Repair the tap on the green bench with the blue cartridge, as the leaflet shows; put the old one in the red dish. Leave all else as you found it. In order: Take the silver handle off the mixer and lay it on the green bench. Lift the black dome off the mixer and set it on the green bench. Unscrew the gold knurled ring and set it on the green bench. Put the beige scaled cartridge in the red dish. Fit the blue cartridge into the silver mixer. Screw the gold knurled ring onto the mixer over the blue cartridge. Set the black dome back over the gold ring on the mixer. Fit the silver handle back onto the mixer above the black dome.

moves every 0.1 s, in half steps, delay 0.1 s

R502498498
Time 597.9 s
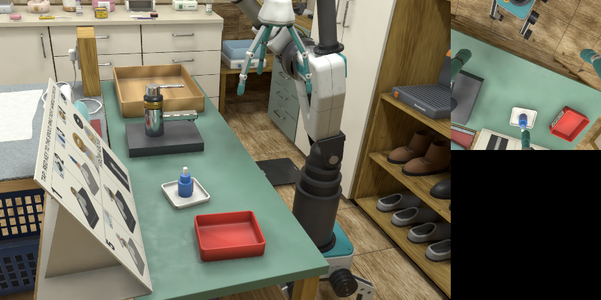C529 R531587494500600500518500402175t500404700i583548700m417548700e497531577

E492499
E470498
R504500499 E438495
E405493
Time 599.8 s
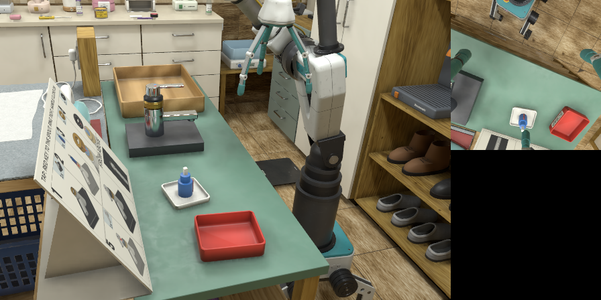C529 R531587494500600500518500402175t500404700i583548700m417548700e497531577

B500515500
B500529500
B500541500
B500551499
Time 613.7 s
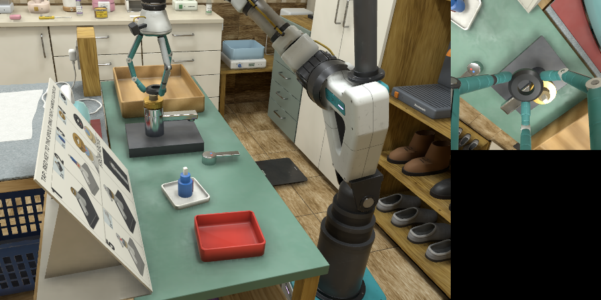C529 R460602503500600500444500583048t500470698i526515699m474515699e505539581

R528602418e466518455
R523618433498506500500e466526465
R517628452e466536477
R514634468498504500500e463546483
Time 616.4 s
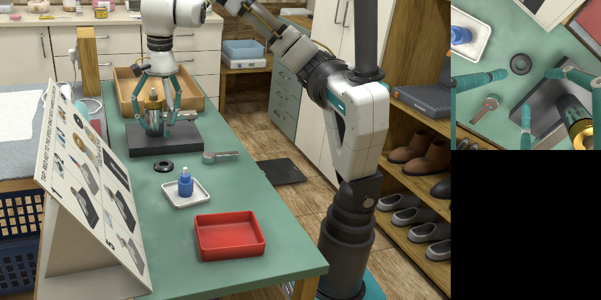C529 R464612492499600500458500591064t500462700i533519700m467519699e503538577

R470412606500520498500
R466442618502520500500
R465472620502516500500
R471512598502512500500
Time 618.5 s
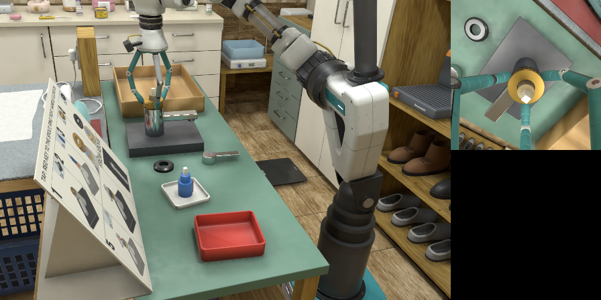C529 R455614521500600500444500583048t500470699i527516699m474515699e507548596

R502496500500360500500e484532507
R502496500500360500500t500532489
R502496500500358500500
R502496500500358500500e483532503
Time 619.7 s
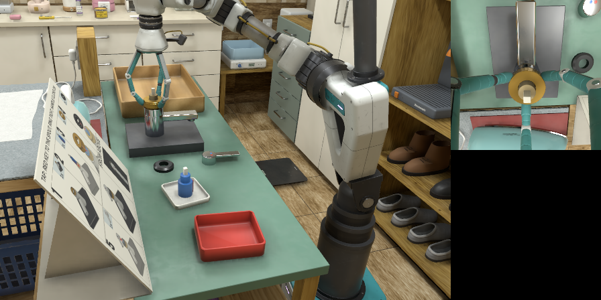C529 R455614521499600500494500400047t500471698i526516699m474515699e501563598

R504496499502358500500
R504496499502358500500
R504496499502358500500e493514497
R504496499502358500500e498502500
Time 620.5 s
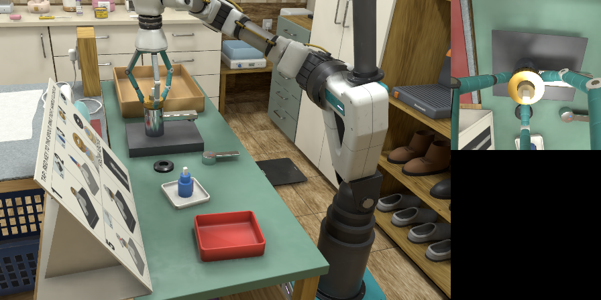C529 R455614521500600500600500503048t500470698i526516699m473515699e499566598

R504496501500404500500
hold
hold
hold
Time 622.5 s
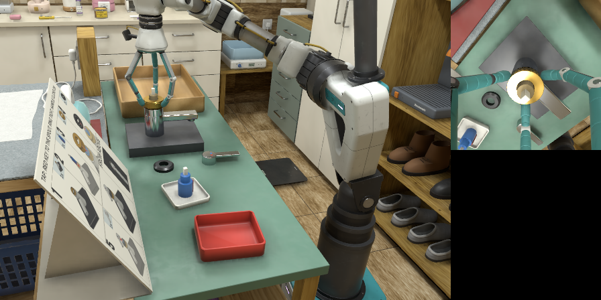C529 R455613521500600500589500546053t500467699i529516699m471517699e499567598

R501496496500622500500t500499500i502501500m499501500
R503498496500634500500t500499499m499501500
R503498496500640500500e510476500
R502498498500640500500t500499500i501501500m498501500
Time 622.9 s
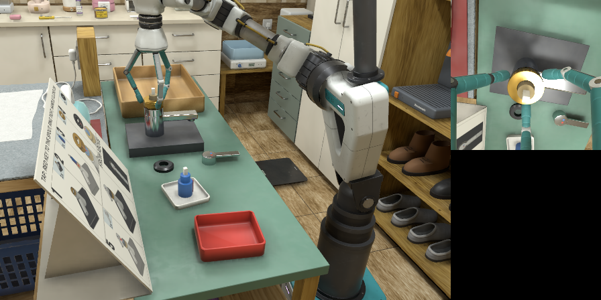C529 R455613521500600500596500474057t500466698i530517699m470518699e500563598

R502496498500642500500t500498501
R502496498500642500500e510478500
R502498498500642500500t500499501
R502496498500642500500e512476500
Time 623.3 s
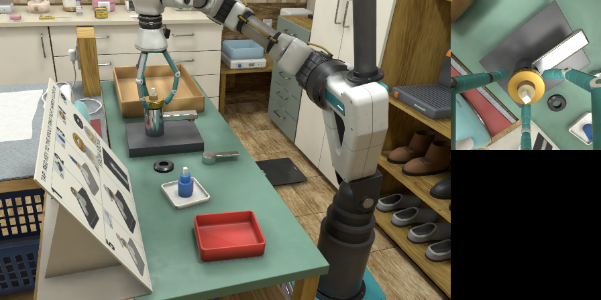C529 R455613521500600500545500411060t500463699i531518699m469519699e502559598

R502498498500640500500i501501501
R502498498500640500500e514472499
R502498498500642500500
R502496498500642500500
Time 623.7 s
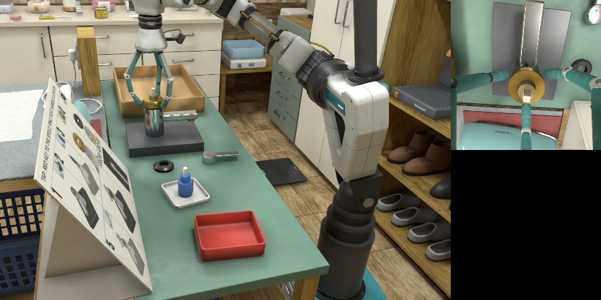C529 R455613521500600500465500406061t500463699i532519700m469519699e504554597

R502496498500642500500e513478498
R502496498500642500500
R505498497500642500500e515472495
R502496498500640502500
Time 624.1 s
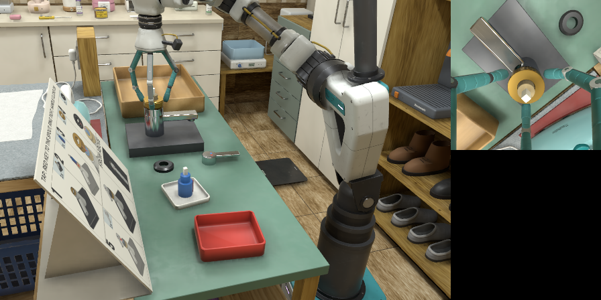C529 R455613521500600500407500464061t500463699i532519700m469519699e506549596

R502498498500640502500e518468493
R502496498500642500500
R502496498500642500500
R502498498500642500500
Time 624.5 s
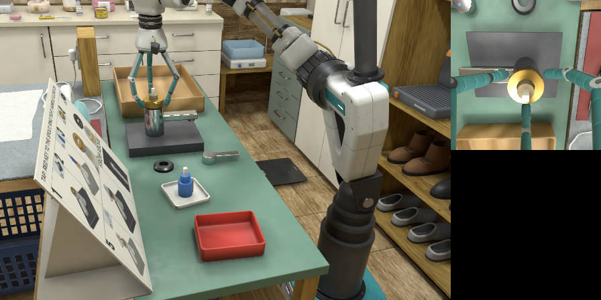C529 R455613521500600500410500544061t500463699i532519700m469519699e509544595

R502498498500640502500e507488497
R504498499500634502500
R504496499500596502500
R502498498
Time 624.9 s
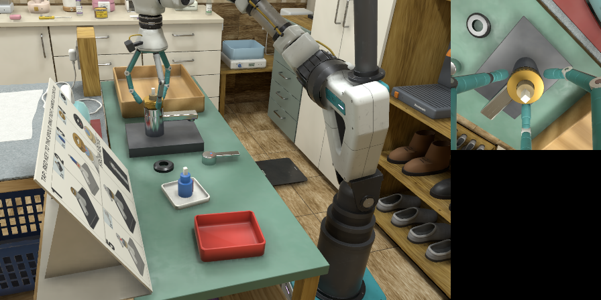C529 R455613521500600500466500594061t500463699i532519700m469519699e511541594

R502498498500518500500
hold
hold
hold
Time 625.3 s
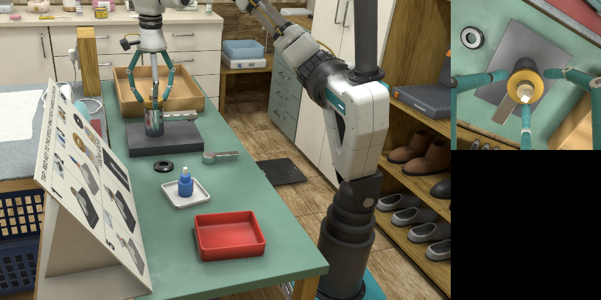C529 R455613521500600500473500596061t500463699i532519700m469519699e511540594

Rt500505500i495497499m504497500
R502498498500498500500t500511500i490494499m509494500
Rt500504499i494496498m505497499
R502498498500490500500t500514496i482490495m517490495
R502498498500454500500t500527491i467481487m533481487
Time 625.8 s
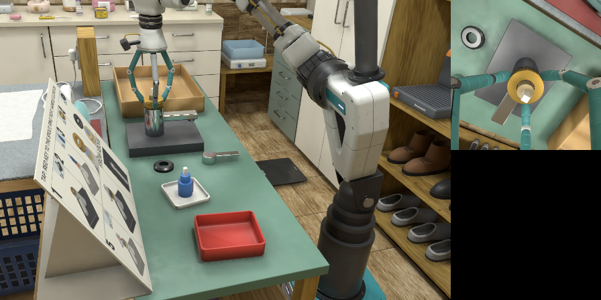C529 R455613521500600500471500596050t500468699i526516699m473516699e511541594

R502496498500410500500t500534489i460476483m541477483e486524508
R502496498500378500500
R502496498500364500500t500532490m540476483
R502496500500360500500e482536511
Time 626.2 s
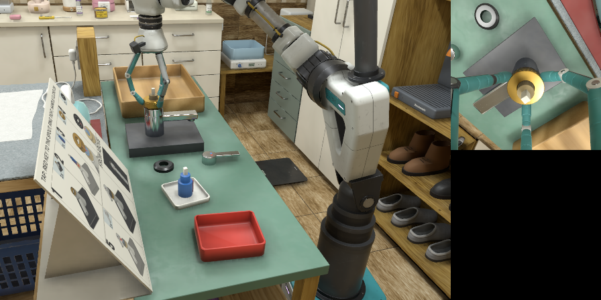C529 R455614521500600500422500562048t500470698i525515698m474516698e509545595

R502496500500360500500m539475483
R502496500500360500500
R502496498500358500500e482534507
R502496498502358500500
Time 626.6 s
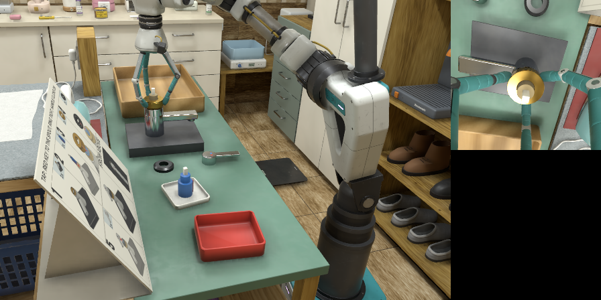C529 R455613521500600500401500485048t500470698i526515698m474516698e506551597

R502496498502358500500
R502496500500358500500e483532503
R502496500500358500500
R502496500500360500500e486528501
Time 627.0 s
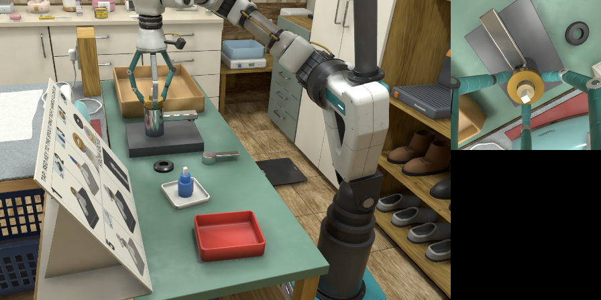C529 R455613521500600500445500416048t500470698i526516698m474516698e503556598

R502496498502360500500
R502494498502358500500e488524500
R502496498502358500500
R502496500500358500500e488524500
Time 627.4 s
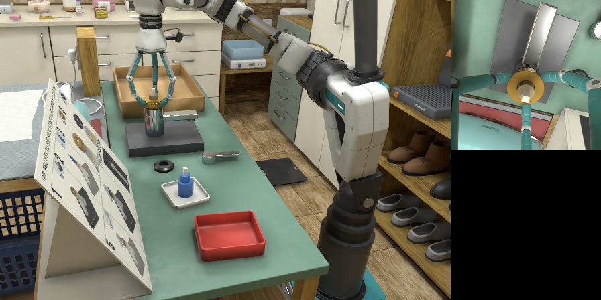C529 R455613521500600500525500403048t500470698i525516698m474516699e501560598

R502496498500358500500
R502496498500358500500e490524500
R502496498502358500500
R502496498502358500500
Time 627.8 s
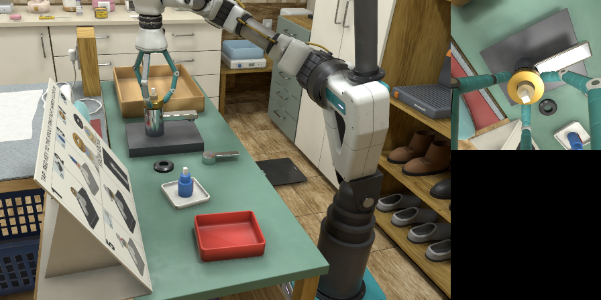C529 R455613521500600500588500453048t500470698i525516698m474516699e500564598

R502496498502358500500t500531490i462475483m539474482e494510501
R502494498500358500500e500500500
R502494498500366500500
R502496498500406500500
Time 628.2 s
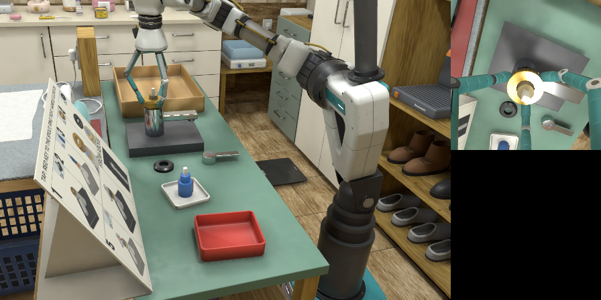C529 R455613521500600500594500533048t500469698i525515698m473515698e499566597

R502496498500450502500
R502496498500482502500
hold
hold
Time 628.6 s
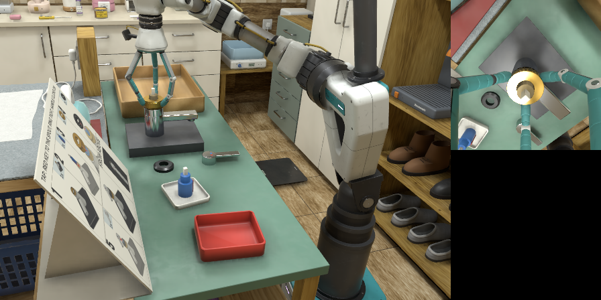C529 R455613521500600500585500553047t500470698i525516698m473515698e498567597

hold
Rt500516496i480487494m521487494
Rt500499500i500500501m500500501
R502496498500502500500i501500500m499500500
R502496498500510500500t500499500i501500500m499500500e504494503
R503496496500546500500t500499500i501500499m499500499e504488503
R503496496500588500500t500498500i502501500m499501500
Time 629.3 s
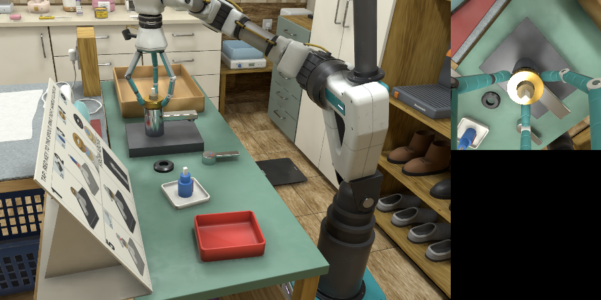C529 R455613521500600500587500550053t500467698i527517699m471517699e499565597

R503498496500622500500t500498500e508484501
R503498496500636500500t500499500i501501500m499500500
R502498498500640500500i502501500m499500500e513478505
R502496498500640502500
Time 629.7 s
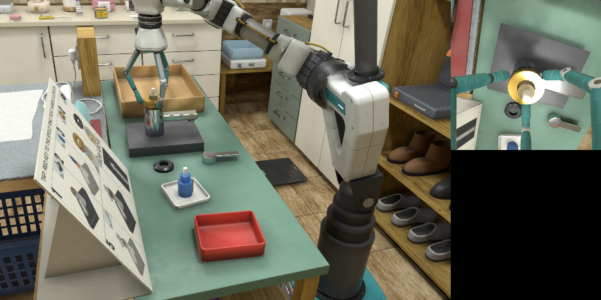C529 R455613521500600500599500484056t500465698i529518699m470517699e500562597

R502498498500640500500t500499500m499501500e512474500
R504496499500642500500t500498501i501500500
R504496499500642500500i501500500
R502498498500642500500e512478500
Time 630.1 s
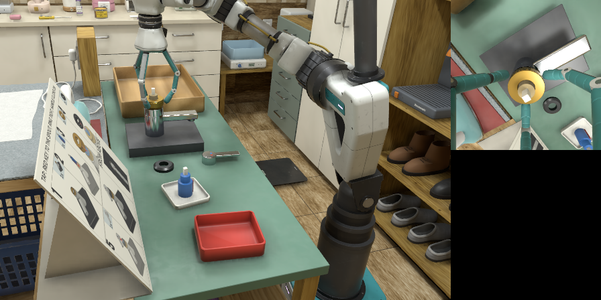C529 R455613521500600500554500416059t500464699i531518699m469518699e502558597

R500498498500642500500
R502496498500642500500
R504496499500642500500e513474496
R502498498500640500500
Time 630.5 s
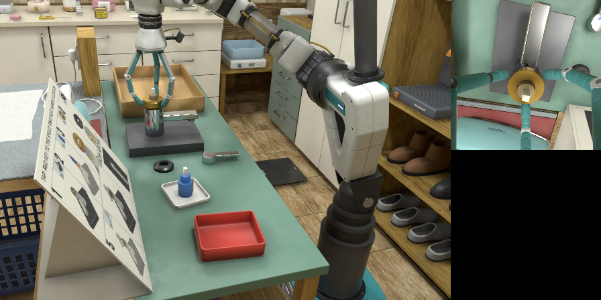C529 R455613521500600500474500403060t500463699i531518699m469518699e505553597

R502498498500640500500e515470495
R502498498500640502500
R502496498500642502500e517470495
R504496499500642502500
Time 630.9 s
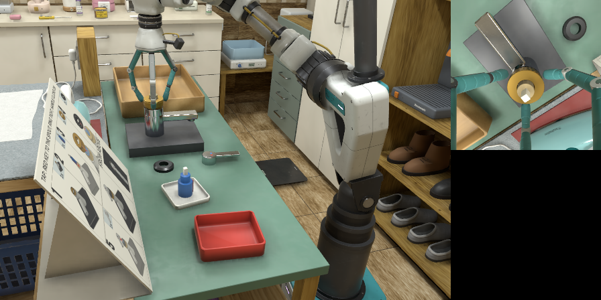C529 R455613521500600500411500454060t500463699i531518699m469518699e507548596

R502496498500642500500e516470491
R502498498500642500500
R502496498500642500500
R502496498500640502500e507488497
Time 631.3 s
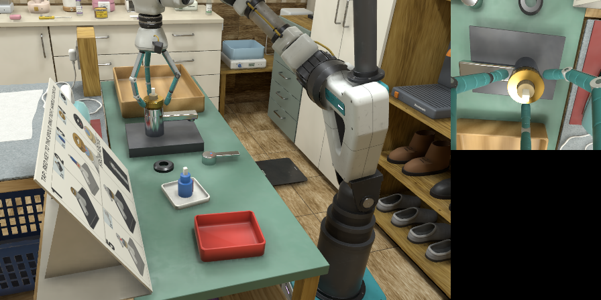C529 R455613521500600500406500535060t500463699i531518699m469518699e510542594

R502498498500640502500
R502498498500634502500e497506504
R502498498500596500500
hold
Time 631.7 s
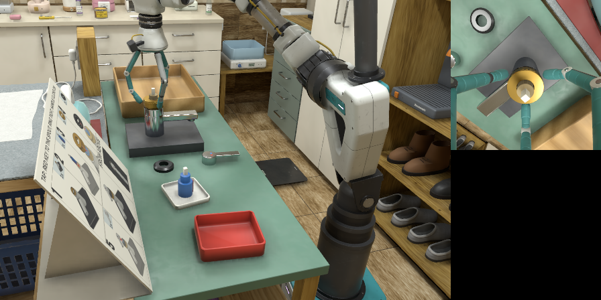C529 R455613521500600500460500592060t500463699i531518699m469518699e511541594

R502498498500518500500
hold
hold
hold
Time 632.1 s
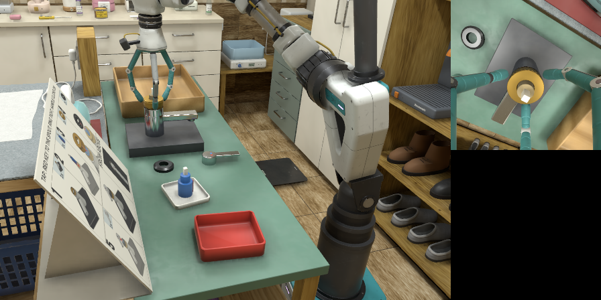C529 R455613521500600500473500596060t500463699i531518699m469518699e511541594

Rt500505500i496497500m504498500
Rt500511500i491495500m509495500
R502496498500498500500t500504499i495497499m506497499
R502496498500490500500t500514496i482489495m519489495
R502498498500454500500t500527491i466480487m534480487
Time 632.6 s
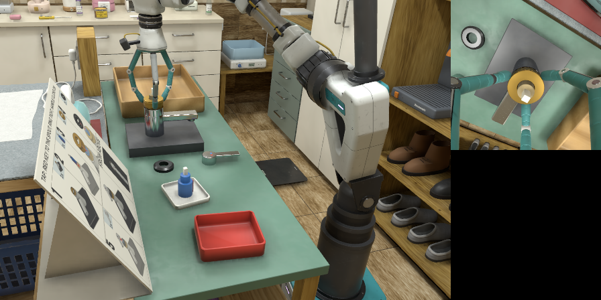C529 R455613521500600500472500596051t500468699i527516699m473516699e510542594

R502496498500410500500t500534488i459476482m542476482
R502496498500378500500t500533489i460475482e482534511
R502496498500364500500t500532490i461474482
R502496498500360500500m542477482
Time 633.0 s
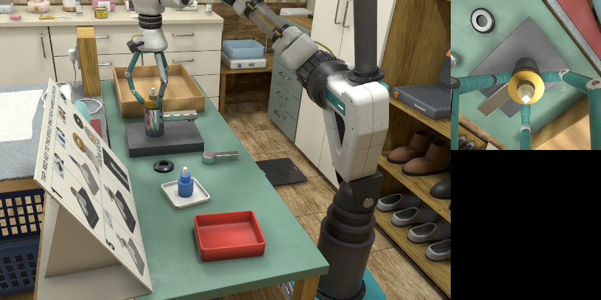C529 R455613521500600500429500570048t500470698i525517699m473515699e508546595

R502496500500360500500t500531490i461473482e484536511
R502496500500360500500
R502496498500358500500e485530505
R502496498500358500500
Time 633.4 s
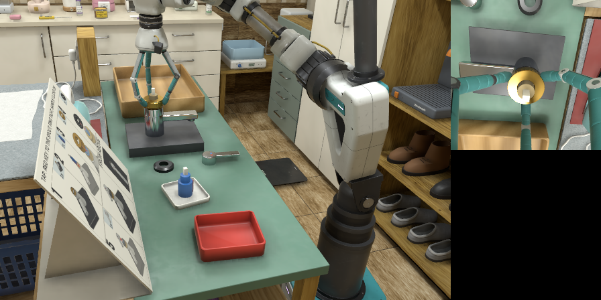C529 R455613521499600500400499495047t500470698i526516699m474515699e505552597

R502496498500358498500
R502496498500358498500e485530503
R502496498502358500500
R502496498502358500500
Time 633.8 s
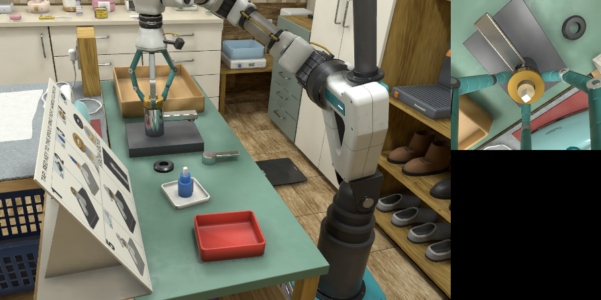C529 R455613521500600500437500423047t500470698i526516699m474515699e503557598

R502496498502360500500e486526499
R502496498500360498500
R502496498500358500500e488524500
R502496498500358500500
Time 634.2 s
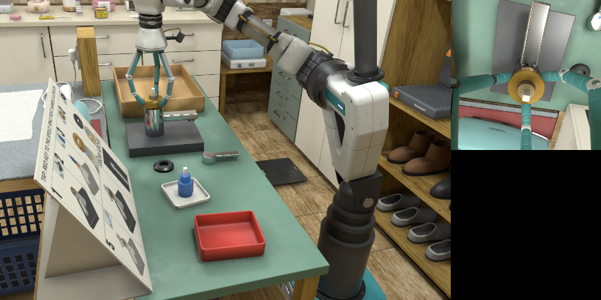C529 R455613521500600500514500401047t500470698i526516699m474515699e501561598

R502496498502358500500
R502496498502358500500e486522497
R502496498502358500500
R502496498502358500500
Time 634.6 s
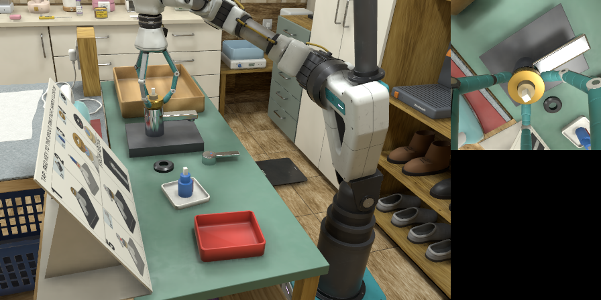C529 R455613521500600500583500444047t500470698i526516699m474515699e499565597

R502496498500358500500e498504502
R502496498500358500500
R504496499500366502500e502502502
R502496498500406502500
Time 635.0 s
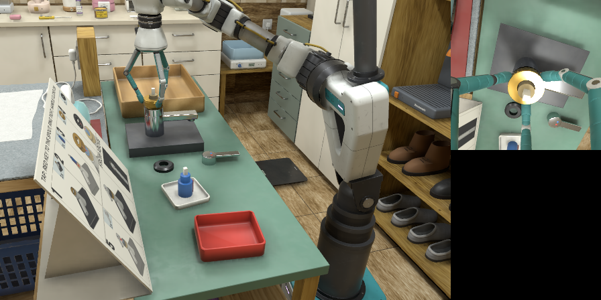C529 R455613521500600500597500524047t500470698i526516699m474515699e498566597

R502496498500450502500
hold
Ri461472482m541477482
hold
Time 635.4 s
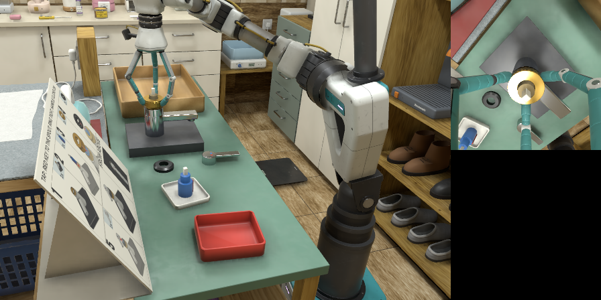C529 R455613521500600500585500553047t500470698i526516699m474515699e498567597

hold
Rt500516496i479486493m522488493
Rt500501500i499500500m500500501
Rt500499500i501501500m499500500
R502496498500508500500t500499500m499500500
R502496498500546500500t500498500i501500500m499500500
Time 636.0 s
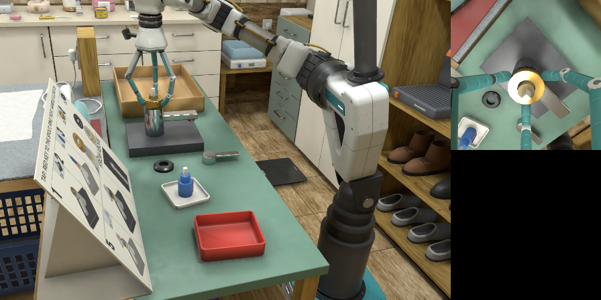C529 R455613521500600500585500552053t500468698i528517699m472517699e498567597

R502498498500590500500t500498500i502501500m499501500e516464501
R502498498500622500500t500498500m498501500
R504496499500636500500t500499500m499500499e522458504
R504496499500640500500t500499500i501500500m498501499
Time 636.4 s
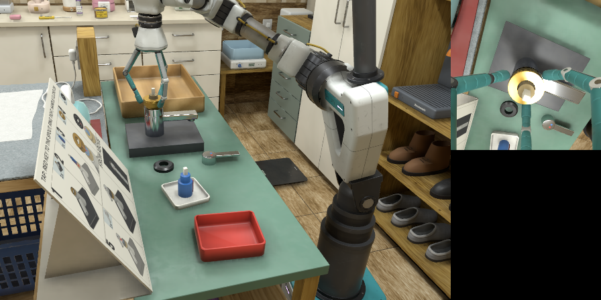C529 R455613521500600500600500494057t500465698i530518699m470518699e501561597

R502496498500640500500i502500500m498501500
R502498498500642500500t500498501e511476498
R500498498500642500500
R502496498500642500500
